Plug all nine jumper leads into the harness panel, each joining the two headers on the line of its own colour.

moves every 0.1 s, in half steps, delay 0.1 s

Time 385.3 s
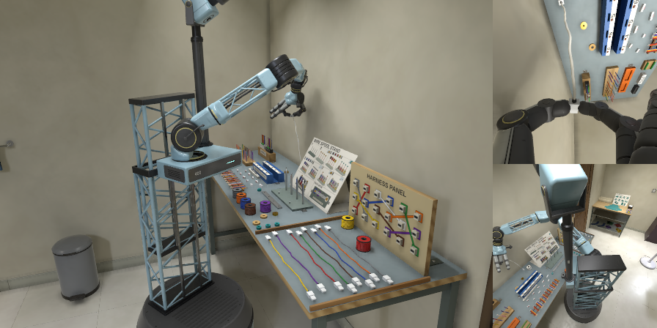C517 R570588799491589545401495490011t500481656i530626655m500515660r470622659e542517660

R509398450498520501500
R494386477498524501500
R481382490498530501500
R476386481498534501500
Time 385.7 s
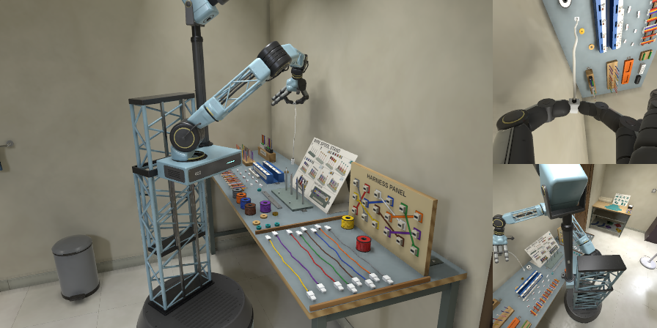C517 R571564790499589546401495509011t500481656i530626655m500515660r470622659e530499650

R474412448500538500500e419418460
R475444415500540500500e413420432
R480470401500536500500e411430426
R482484404498530501500
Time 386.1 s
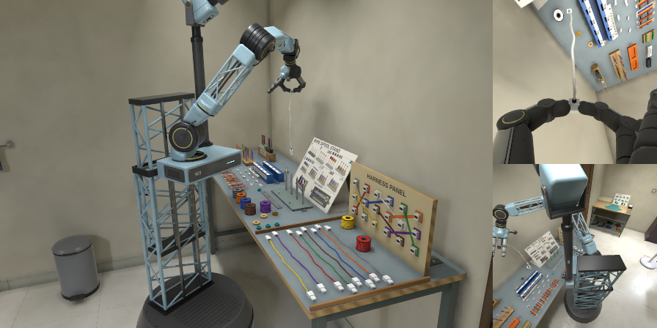C517 R566550774513589544407495536011t500481656i530626655m500515660r470622659e511482638

R484496412499526503500
R487496418499524503500
R488494421498522501500
R486494426498522501500
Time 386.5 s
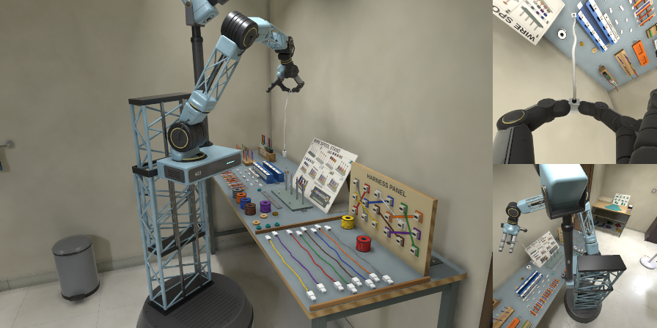C517 R563549759519589541414495551011t500481656i530626655m500515660r470622659e498475629

R487494430500522500500
R489496429500520500500e440478465
R488496432498520501500e462494454
R489496429499522503500e478506442
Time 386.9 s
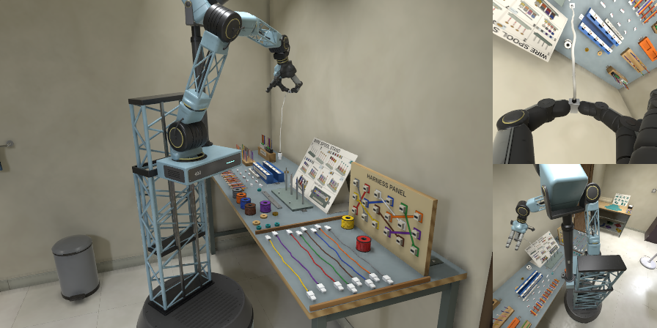C517 R560548742527589537425495565011t500481656i530626655m500515660r470622659e481468619

R487494426499524503500e485514431
R487492419498524501500e490520422
R487494418498524501500e495528417
R485494414500526500500e500534413
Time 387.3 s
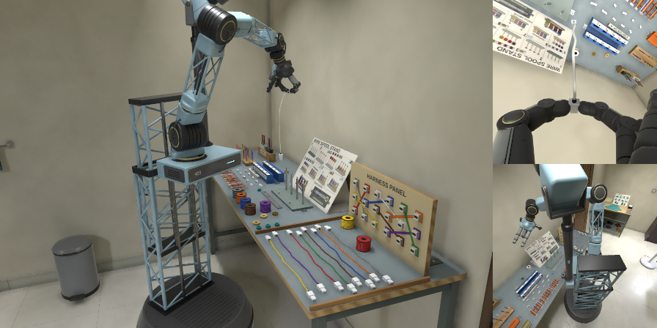C517 R558547725532589532437495578011t500481656i530626655m500515660r470622659e478472603

R486494411500528500500e482528422
R485492407498528501500
R483494408498528501500
R483494408499528503500
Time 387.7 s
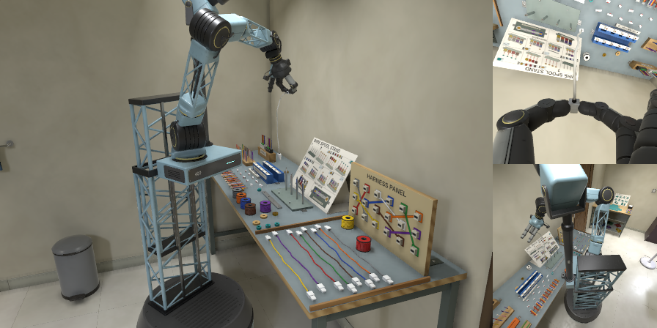C517 R555545706539589525454495589011t500481656i530626655m500515660r470622659e469476589

R484494399499530503500
R484492395498532501500
R483496391498534501500
R484500387498536501500
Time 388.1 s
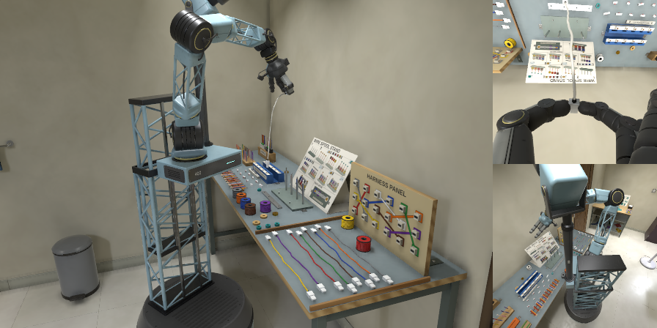C517 R551544684543589516476494597011t500481656i530626655m500515660r470622659e454478578

R487508383499538503500
R490514386499538503500
R495522393498536501500
R498528396498534501500
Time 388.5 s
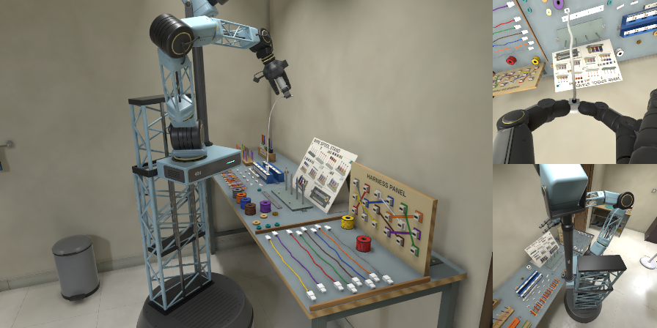C517 R549547660546589504503494600011t500481656i530626655m500515660r470622659e439481572

R499530398498534501500
R499530398498534501500
R497532399498534501500
R497532399498534501500
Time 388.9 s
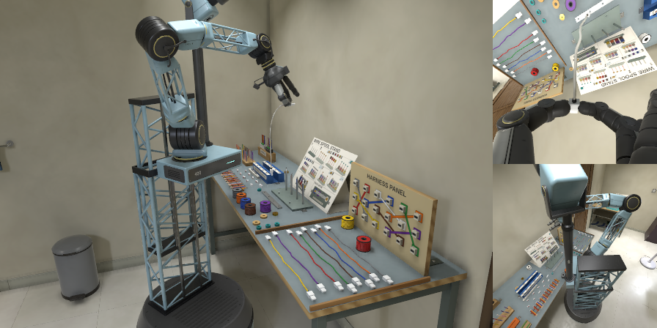C517 R549553638545589493527494596011t500481656i530626655m500515660r470622659e428483570

R499532398498534501500
R499532400498534501500
R499530400498534501500
R499530400498534501500
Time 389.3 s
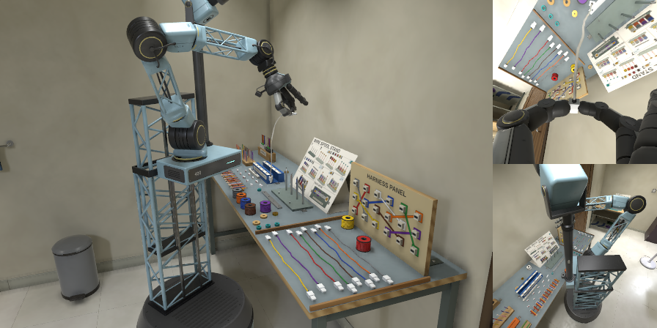C517 R548560616542589482550495587011t500481656i530626655m500515660r470622659e420482572

R499530398500534500500
R499530400500534500500
R499530398498534501500
R499530400498534501500
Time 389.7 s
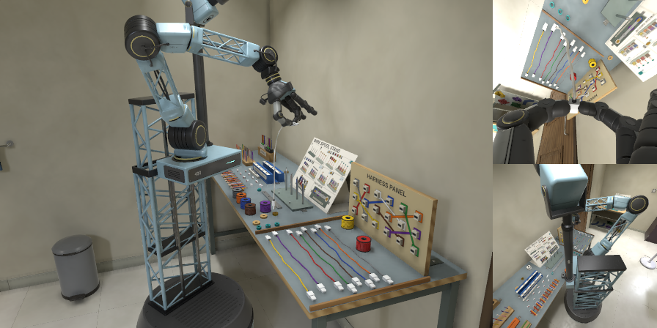C517 R547566597536589474567494574011t500481656i530626655m500515660r470622659e416481574

R499532400498534501500
R499532400498534501500
R499530398497534499500
R499530400499532498500
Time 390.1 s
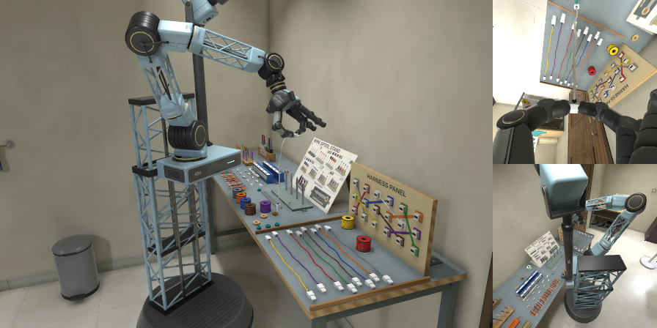C517 R547573573527589464585495552011t500481656i530626655m500515660r470622659e419477580

R500536402500532500500
R502542403498530501500e540500492
R509556414497522499500
R511572426499514498500
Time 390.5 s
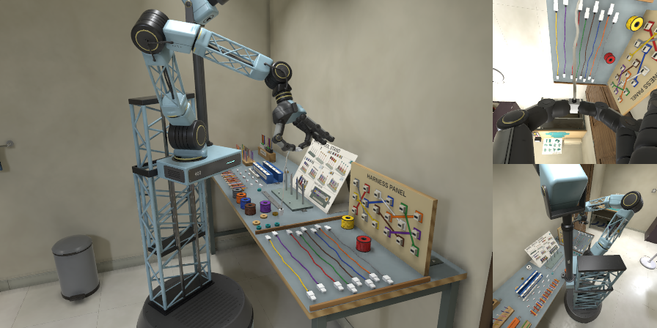C517 R547581555520589460594495534011t500481656i530626655m500515660r470622659e424476580

R518578427e543532448
R526576420e540546434
R530570408e537556429
R533564400e536562431
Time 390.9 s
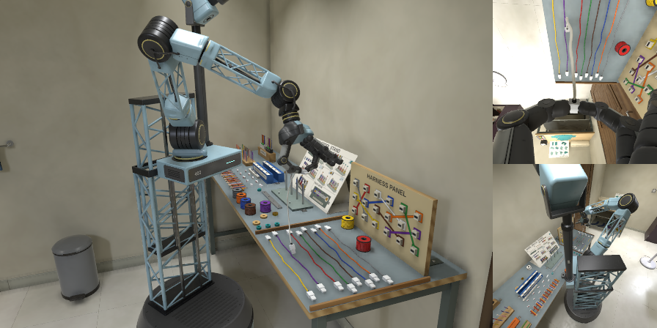C517 R551598535518589459595495530011t500481656i530626655m500515660r470622659e434486565

R536566401e537566433
R535574406e537570433
R531582412e537572437
R529590417e538574441
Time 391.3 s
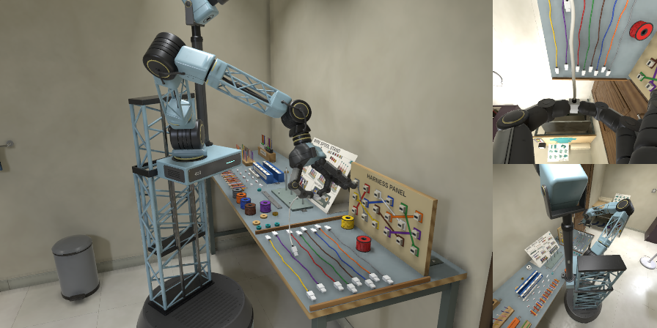C517 R557613515518590459595495530011t500481656i530626655m500515660r470622659e441501551

R528596426e537576446
R526600433e537578450
R523602440e536578454
R521604447e536578459
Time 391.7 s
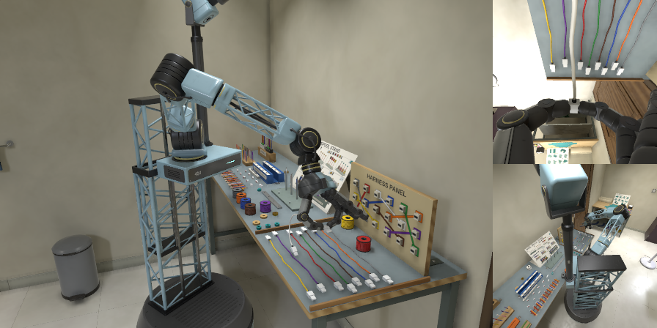C517 R562631502518590459595495530011t500481656i530626655m500515660r470622659e447513542

R519604453e533578462
R517604460e532576467
R513598467500500500500e530572472
R512592476e528568477
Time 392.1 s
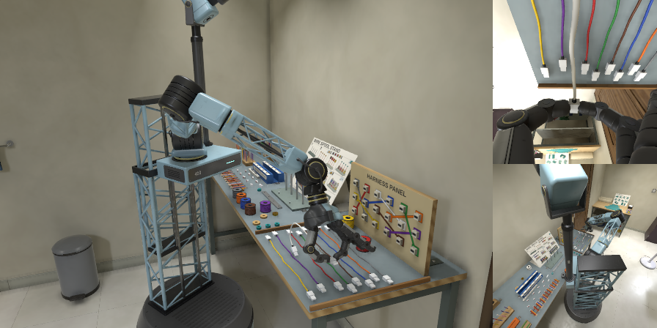C517 R565653491518590459595495530011t500481656i530626655m500515660r470622659e453530534

R509564484500498500500e518548485
R504530494
hold
hold
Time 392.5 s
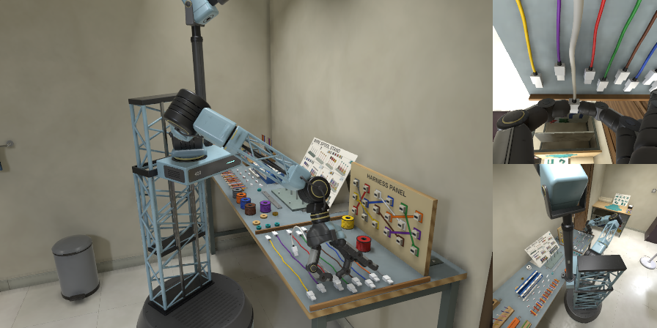C517 R566664488518590460595495531011t500481656i530626655m500515660r470622659e457540531

hold
hold
hold
R501500504
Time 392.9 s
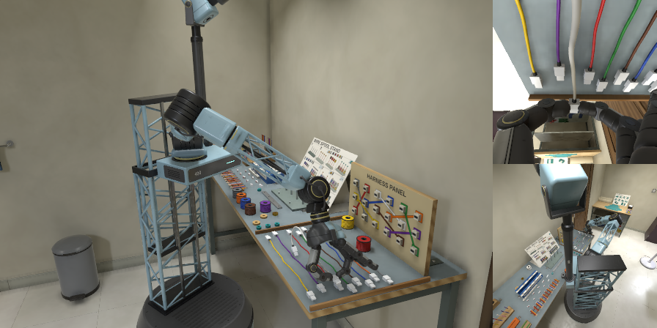C517 R566664489518590460595495531011t500481656i530626655m500515660r470622659e457540531

hold
hold
hold
R500516496
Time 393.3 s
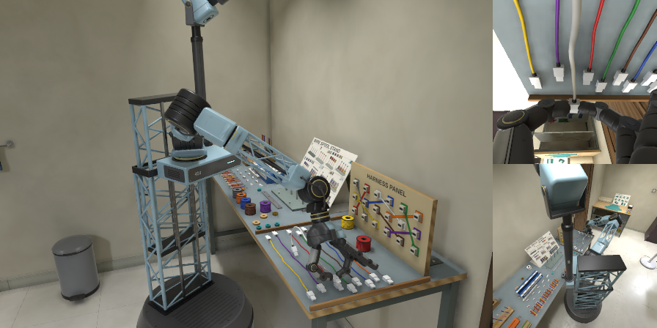C517 R566664489518590460595495531011t500481656i530626655m500515660r470622659e457540531

R502528495
R502524495
hold
R498498501500500500500
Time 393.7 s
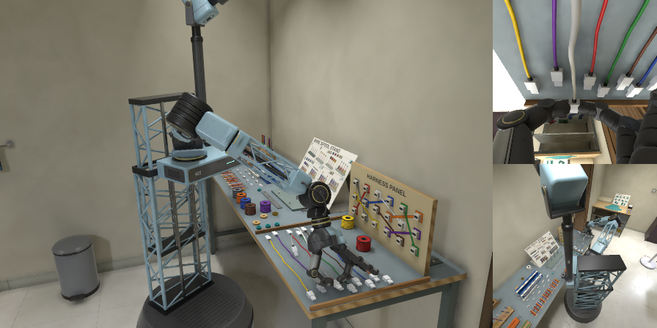C517 R567668488518590460595495531011t500481656i530626655m500515660r470622659e459542530

hold
R500500500
R499496498
R499482498
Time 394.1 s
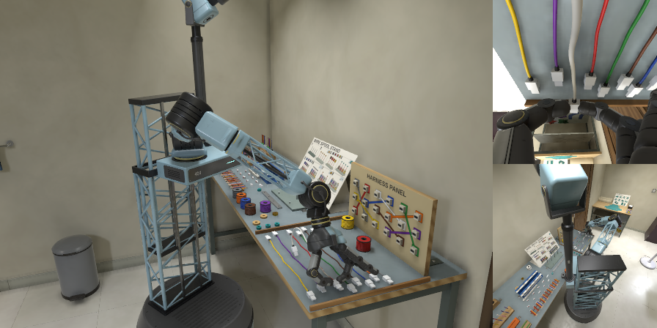C517 R567668488518590460595495531011t500481656i530626655m500515660r470622659e459542530

R501462497e489482504
R501432497e485466510
R501408497e480450516
R503390497e480442520
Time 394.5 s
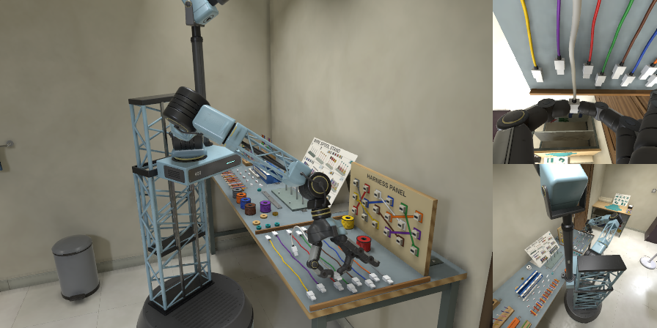C517 R567655487518590460595495531011t500481656i530626655m500515660r470622659e456535532

R504384494e480442522
R505386490e480446522
R504388488e484452521
R506392483e488460519
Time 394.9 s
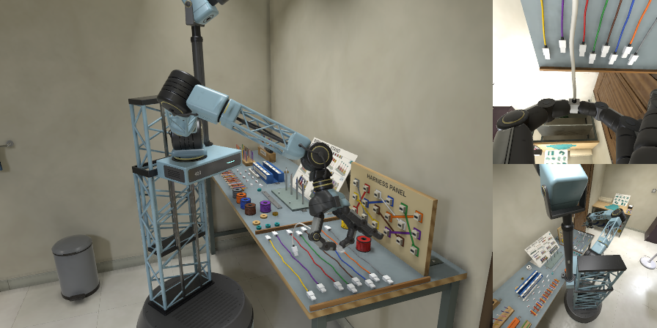C517 R568634486518590460595495531011t500481656i530626655m500515660r470622659e452526536

R507400474e493470515
R513422459e503488508
R516452451e512508498
R516508451e520532486
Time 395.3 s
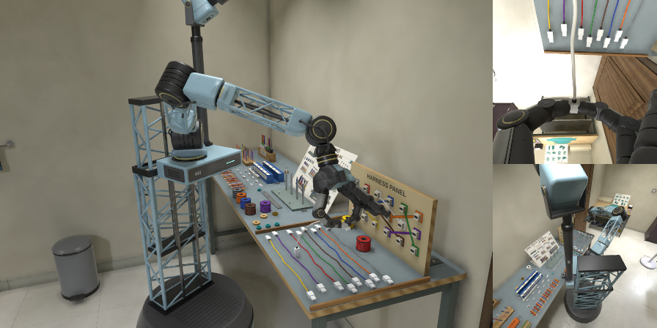C517 R570614478518590460595495531011t500481656i530626655m500515660r470622659e451520539

R514558458e524546478
R509588471e521552477
R505596485e518548480
R500598500e513544482
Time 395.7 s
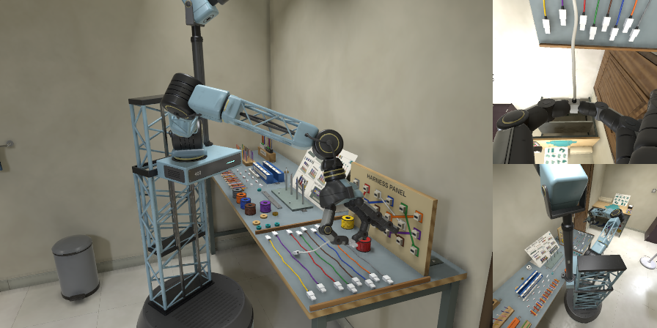C517 R572629472518590461595495530011t500481656i530626655m500515660r470622659e456530534

R496598512e512538485
R494596524e508532488
R491590529e507530489
R489584534e505528490
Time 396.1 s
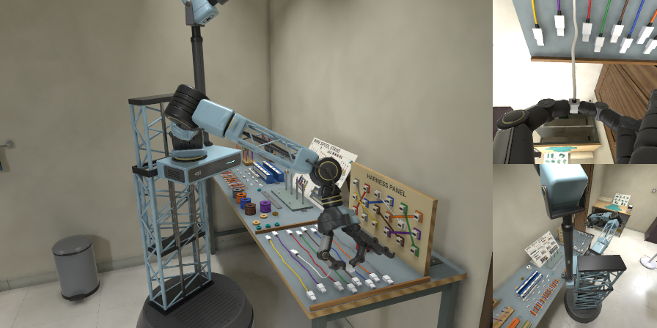C517 R571649476518590460595495531011t500481656i530626655m500515660r470622659e458538531

R488578536e505526492
R486572542e504520494
R486562542e505516496
R487548535e505514496
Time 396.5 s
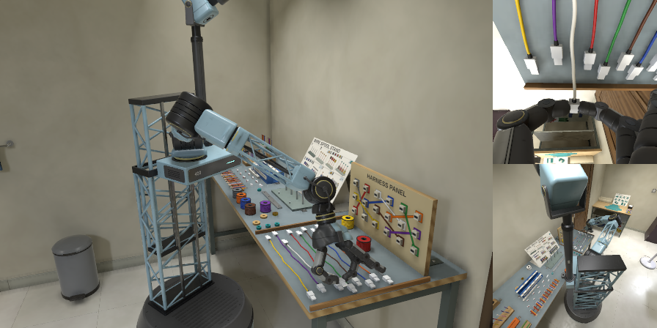C517 R568665484518590460595495531011t500481656i530626655m500515660r470622659e459542530

R493534526e503512497
R497518514
R498508505
R500500500
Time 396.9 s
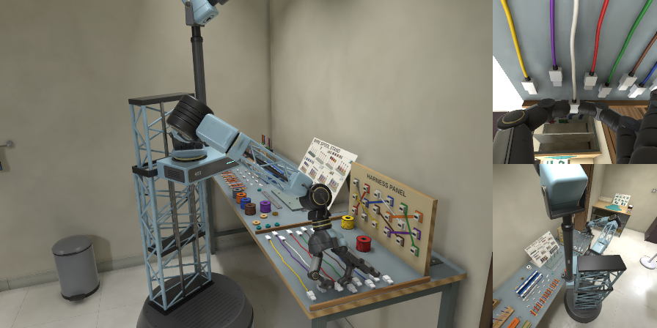C517 R567670487518590460595495531011t500481656i530626655m500515660r470622659e459544530

hold
R500500500
R499510498502500499500
R499522498503500497500
R499526498505500496500
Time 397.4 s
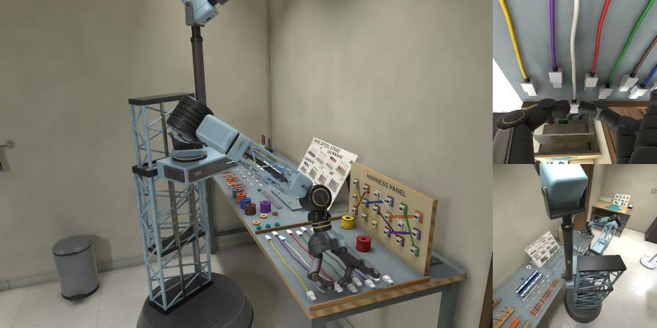C517 R567671487518590461595494531011t500481656i530626655m500515660r470622659e459544529

R499522498503500497500
R499514498501500497500
hold
hold
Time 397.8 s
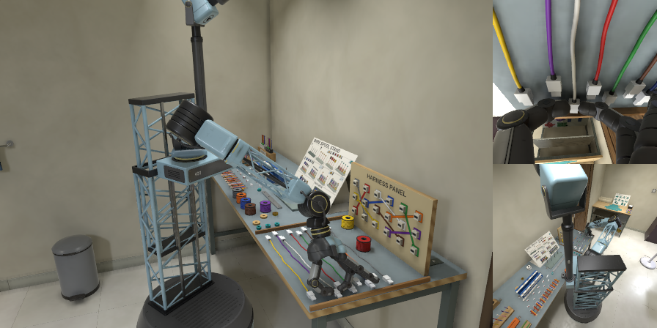C517 R567675487520590462595491530011t500481656i530626655m500515660r470622659e459548528

hold
R500498500t500505498m500490495r500502498
R500496500t500501500m500499500r500501500
Rt500499500m500501500
R500498500r500501499
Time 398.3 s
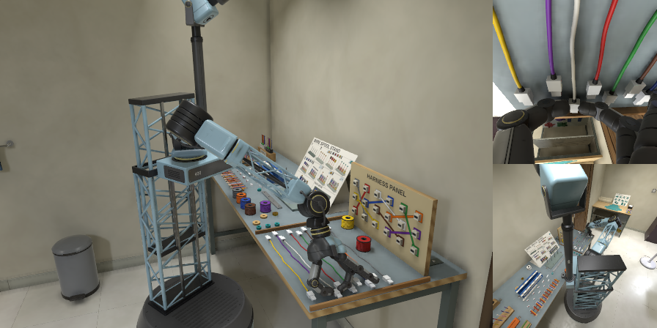C517 R567675487520590462595491530013t500480657i530626655m500516660r470622660e459548528

R500496500t500499499m500500499
R500490500t500499499m500500499
R500476500t500495499m500504499r500499501e492490501
R498462505500498500500t500494500i500499501m500506499r500501499e486480503
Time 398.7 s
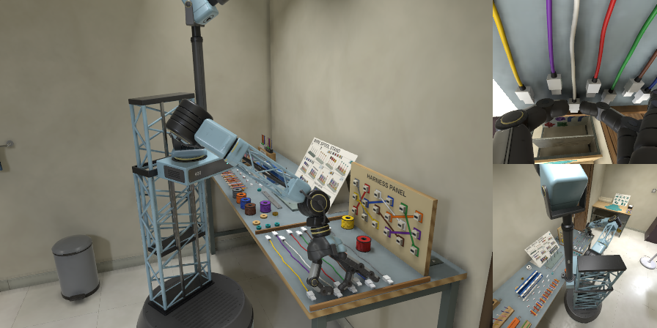C517 R567673487520590462595491530016t500478656i530626655m500518660r470623659e458546529

R493448528501492502500t500496501m500505500e477460508
R487442558501486502500t500499501r500502498e473444514
R484442589501478502500t500501501i500499501e468436518
R478448608501472504500m500500501e465434521
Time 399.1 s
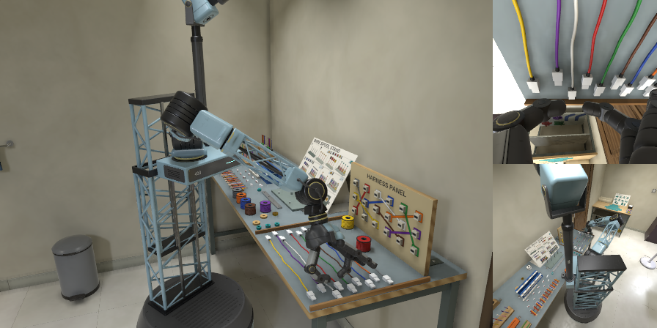C517 R566662495523590464592492537026t500474657i530625656m500523660r470624658e452536531

R477452617501470504500e469436524
R478454619501470504500e471438526
R479456621501468504500e472440528
R476456620501468504500e475442531
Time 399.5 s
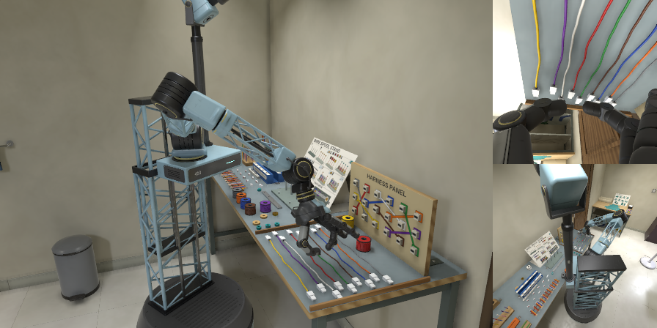C517 R561652519528591469582494557025t500475657i530625657m500523660r470624657e446522537

R476454620501470504500e478444532
R477454622501470504500e482444532
R477456622501468504500e485446533
R477456622501468504500e486448537
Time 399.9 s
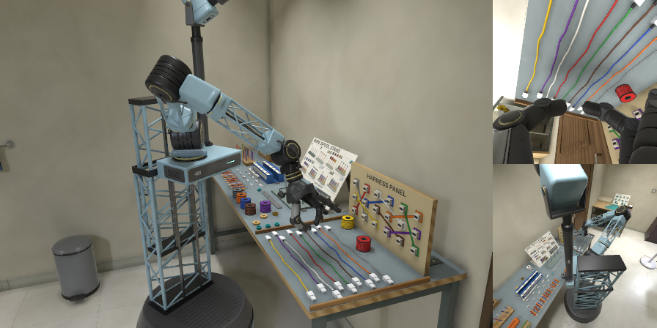C517 R556643545532591475568496574025t500475657i530625657m500523660r470624657e442510544

R476454620500468504500e489450538
R476454620500470504500e489450538
R479454621501470504500e491452540
R480456618501468504500e493456539
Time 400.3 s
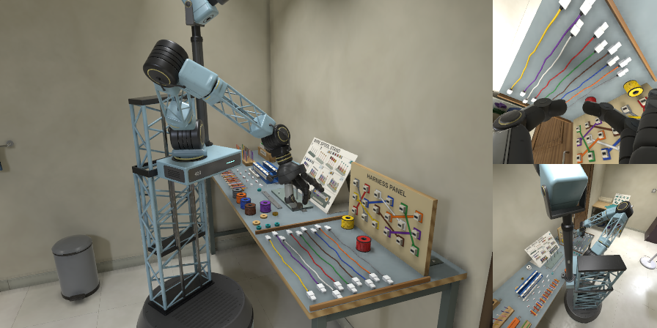C517 R552634567534592481552499585025t500475657i530625657m500523660r470624657e440502550

R481458609501470504500e494460536
R482464594501476502500e494468530
R486474571501482502500e495480521
R492482548501486502500e496490512
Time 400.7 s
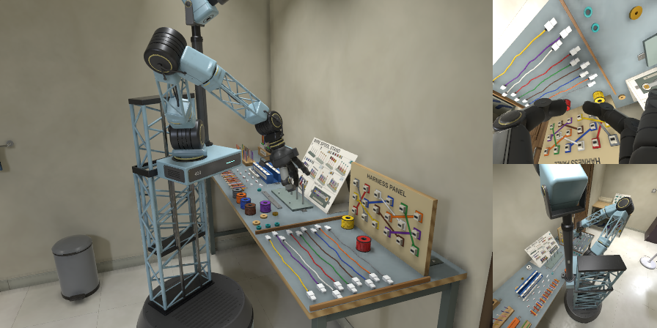C517 R547625591536593488532500595025t500475657i530625657m500523660r470624657e439491560

R496492523e497496503
Re499500498
R500500500
hold
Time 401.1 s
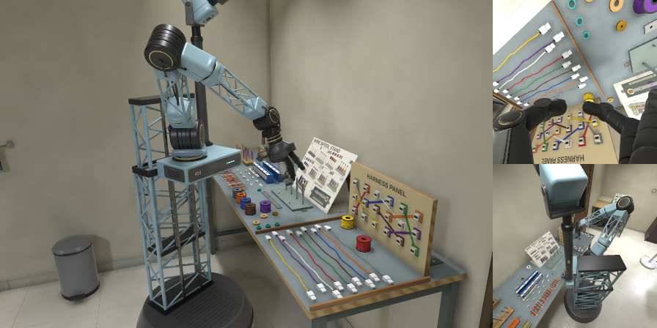C517 R546623596536593489528500596025t500475657i530625657m500523660r470624657e439491560

hold
B500500494
B500500485
R500500500 B500500473
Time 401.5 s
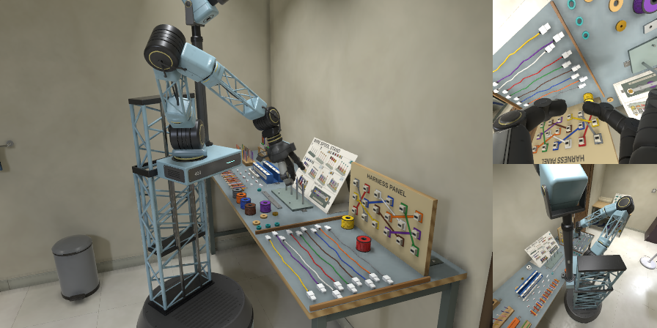C517 R546623595536593490528500596025t500475657i530625657m500523660r470624657e438491560

R499500498 B500500462
B500500452
B500500444
B500500437
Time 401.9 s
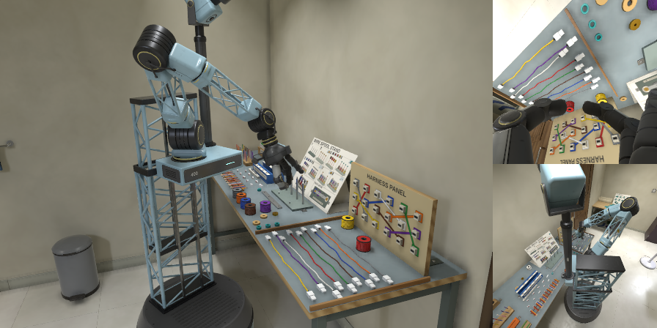C517 R538623580534593485540500592025t500475657i530625657m500523660r470624657e424491559

B500500431
R497500499 B500500426
B500500424
B500500423
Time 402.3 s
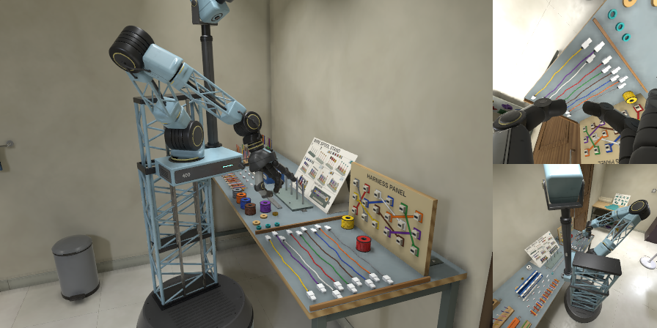C517 R519623558530593479558500581025t500475657i530625657m500523660r470624657e403491561

B500500425
B500500427
B500500432
B500500438
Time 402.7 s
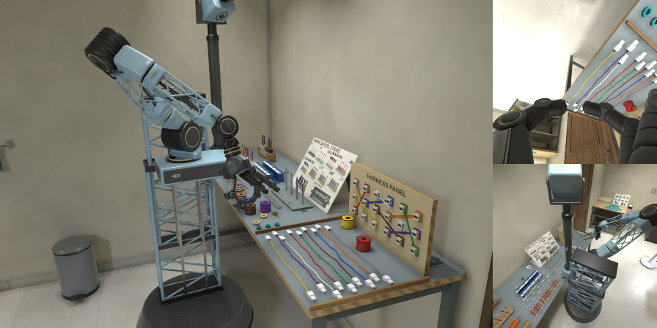C517 R499623542526593473572500569025t500475657i530625657m500523660r470624657e388491566

B500500446
B500500455
R503498501 B500500465
B500500475
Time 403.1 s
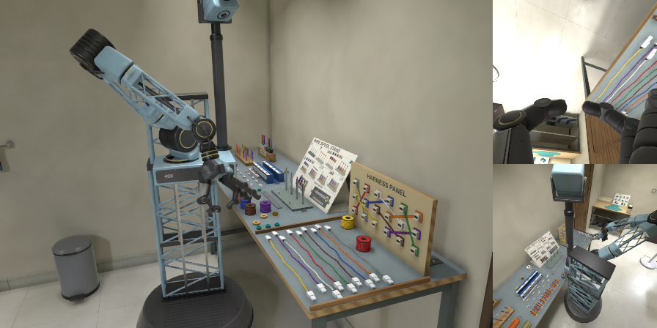C517 R477623531521593469583500555025t500475657i530625657m500523660r470624657e371491574

B500500486
R503500501 B502500495
B507500496
B514500492
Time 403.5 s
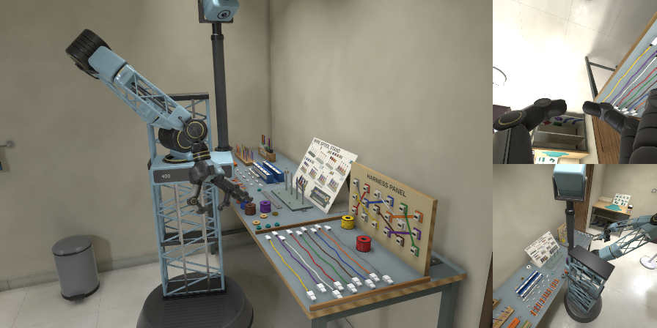C517 R473623529520593468585500552025t500475657i530625657m500523660r470624657e369491575

B522500487
B529500482
B536499477
R499502498 B543499473
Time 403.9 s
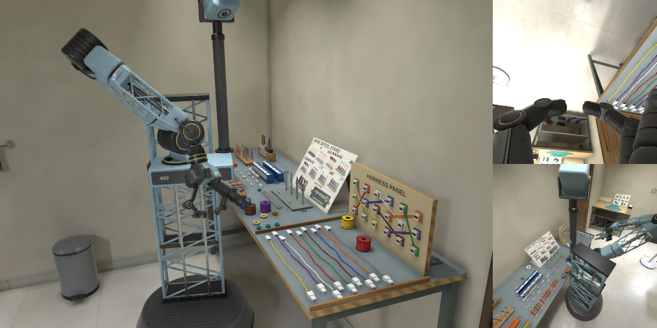C517 R469623516518593467588500548025t500475657i530625657m500523660r470624657e367491566

B550499470
B555498467
R499500498 B560498463
B564498462
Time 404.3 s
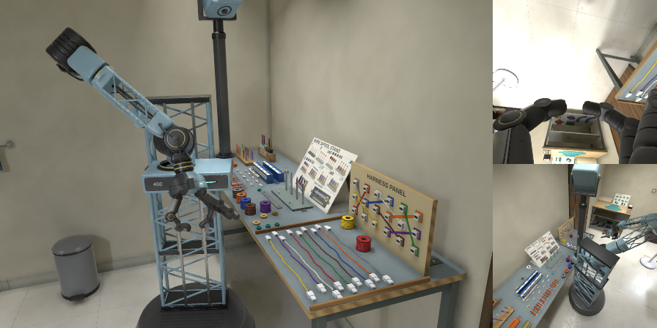C517 R459623495515593466591500541025t500475657i530625657m500523660r470624657e362491554

B568497459
B570497456
B572497457
R498500501 B574497456
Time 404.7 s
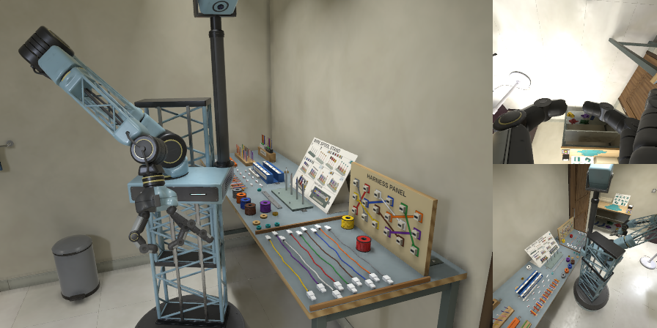C517 R438623459511593465596500528025t500475657i530625657m500523660r470624657e349491529

B575497455
B574497455
B572497456
B570497457
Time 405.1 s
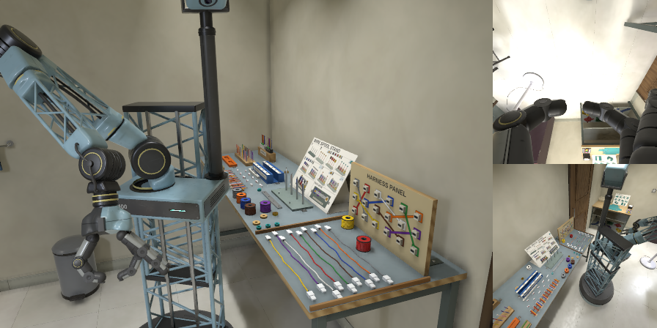C517 R413623428506593464599500515025t500475657i530625657m500523660r470624657e334491509

B568497459
B564497461
B560498464
B555498468
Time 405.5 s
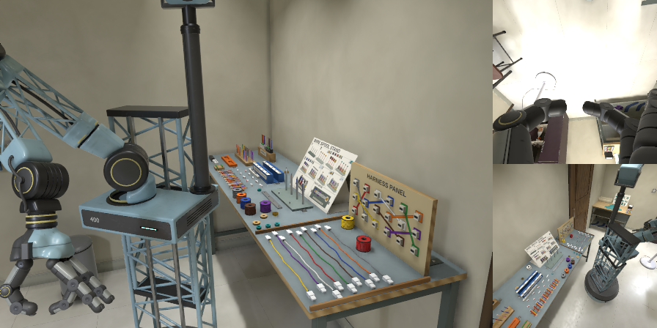C517 R390624405502593463600500504025t500475657i530625657m500523660r470624657e323491497

B549498471
B543498474
B536499479
R503498501 B529499484
